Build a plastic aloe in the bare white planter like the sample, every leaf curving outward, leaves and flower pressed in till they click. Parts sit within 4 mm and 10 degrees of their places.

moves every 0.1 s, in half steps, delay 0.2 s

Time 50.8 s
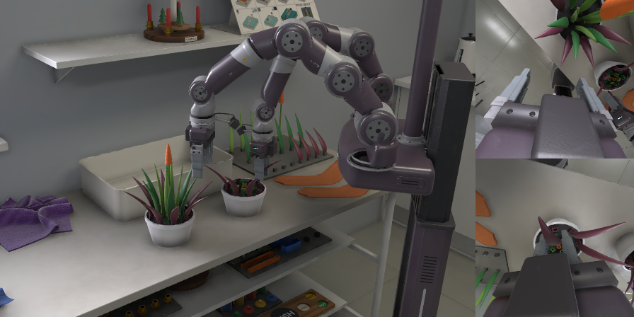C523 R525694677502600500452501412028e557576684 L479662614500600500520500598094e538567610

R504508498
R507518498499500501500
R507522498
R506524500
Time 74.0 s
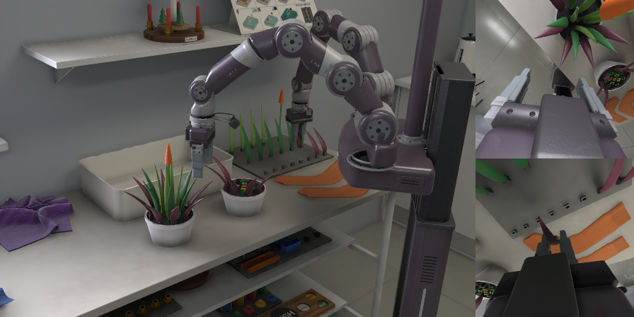C523 R561697768500600502594499535021e578577743 L479662615500600500520500598094e538567610

R441480399499538501500
R440478400499538501500
R440478400497538503500
R441478399497538503500
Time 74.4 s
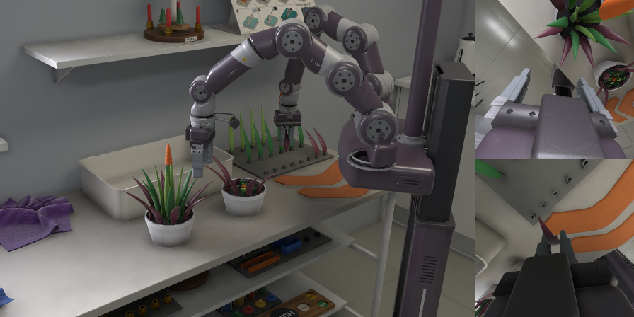C523 R548693747500600503600500507021e570572729 L479662615500600500520500598094e538567610

R442476401499538501500
R440476400497538500500
R442476399496538502500
R443480400497536503500
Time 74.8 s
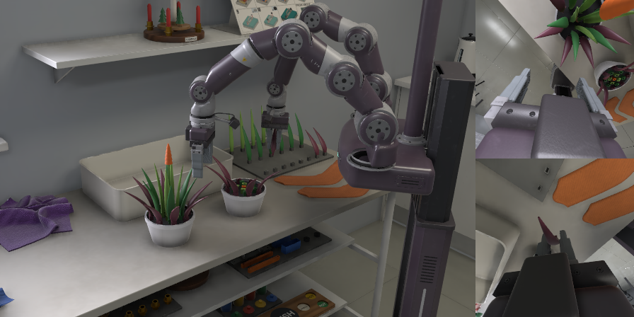C523 R535688726500600503598500479021e565569713 L479662615500600500520500598094e538567610

R443488406499532501500
R446498411499528501500
R462518435499518501500
R477534460499510501500
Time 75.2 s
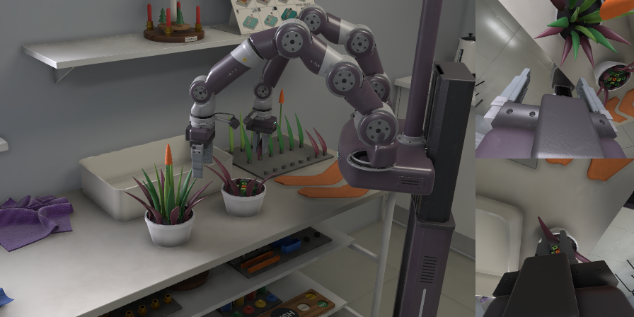C523 R522686706500600503590501456021e560571701 L479662614500600500520500598094e538567610

R490534482
R498530496
R503518500
hold
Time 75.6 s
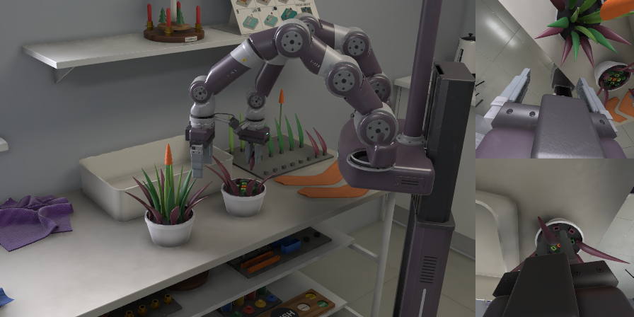C523 R519693700500600502588501452023e555576698 L479662614500600500520500598094e538567610

hold
hold
hold
hold
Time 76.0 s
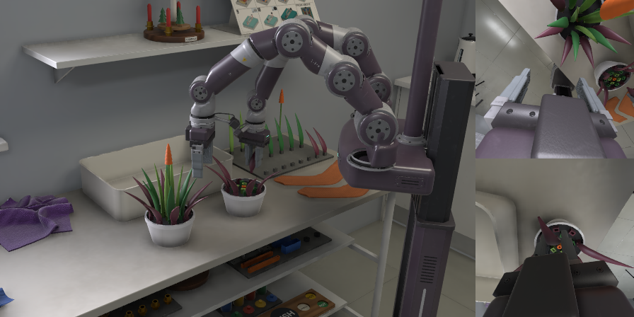C523 R519694700500600502588501452027e555577698 L479662614500600500520500598094e538567610

hold
R501500501
R503500503
hold
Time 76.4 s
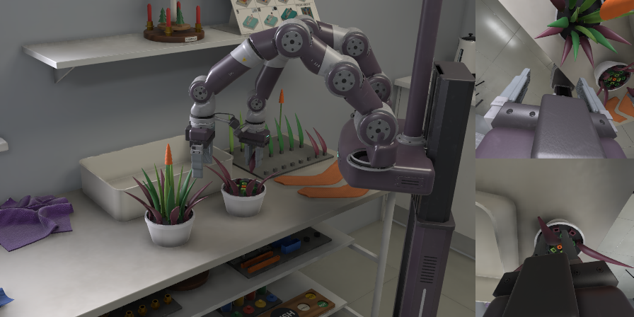C523 R519694700500600502588501452028e555577698 L479662614500600500520500598094e538567610

hold
hold
R503512500499500499500
R506528500
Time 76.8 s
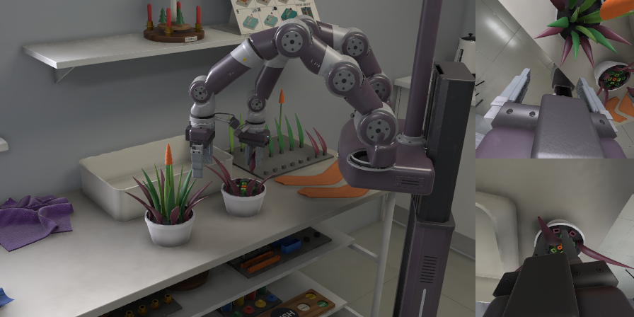C523 R519694701500600502588501452028e555577698 L479662614500600500520500598094e538567610

R506532500497502500500
R503528500
R503522500
R503514500
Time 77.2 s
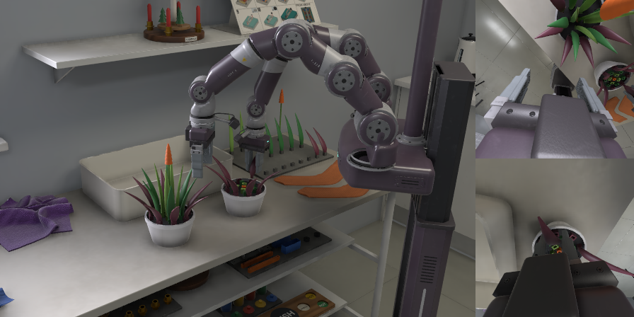C523 R519700700501600501587500451028e552582698 L479662614500600500520500598094e538567610

hold
hold
hold
R503504500
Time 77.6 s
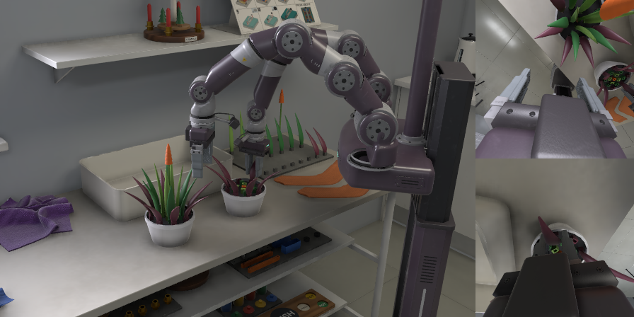C523 R519703700500600501587500451028e551584698 L479662614500600500520500598094e538567610

R503512500
R503516500
R503516500
R504516501
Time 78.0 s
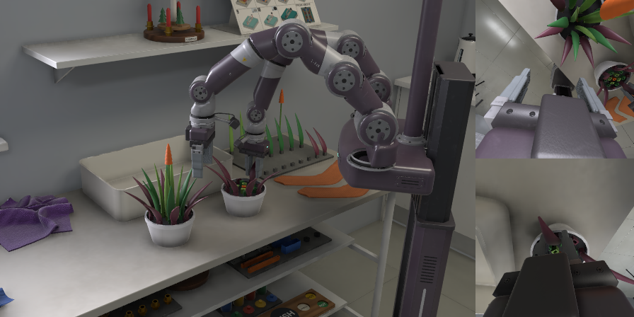C523 R519704700501600501587500451028e550585698 L480662614500600500520500598094e538567610

hold
hold
hold
R503508500
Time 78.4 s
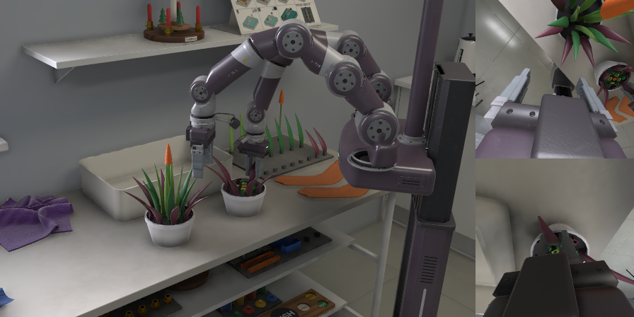C523 R519704700501600501587500451028e550585698 L480662614500600500520500598094e537567610

R503498500500500500510
R503498500500500500509
hold
R506496500
